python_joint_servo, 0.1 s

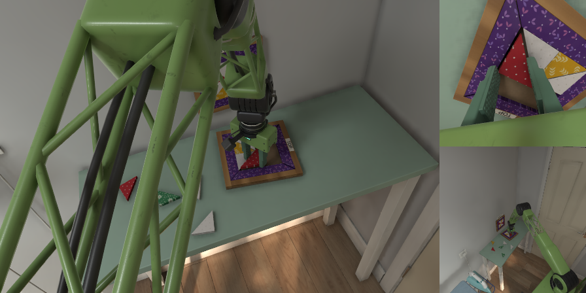R joints 14 63 87 1 30 24, 938 -221 26, 0 1 -100, 63 78 1, 40. Torso joints 816. Base. Camera 333 -200 759, 67 8 -74, -2 -99 -12
arm.servo_j([0.247, 1.105, 1.519, 0.011, 0.517, 0.422])
arm.gripper.move(0.040)
torso.move(0.816)
base.move(0.000, 0.000, 0.000)

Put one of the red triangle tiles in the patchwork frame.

arm.servo_j([0.247, 1.113, 1.516, 0.011, 0.512, 0.423])
arm.gripper.move(0.001)
